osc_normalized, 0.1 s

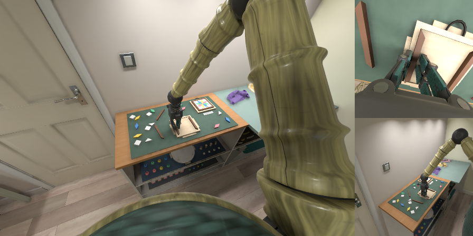R 692 -81 50, 0 0 -100, 21 -98 0, 21. Base. Camera 132 -12 642, 73 -10 -68, -14 -99 0

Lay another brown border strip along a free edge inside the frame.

[0.000, -0.001, 0.023, 0.000, 0.000, 0.000, 0.32, 0.000, 0.000, 0.000]
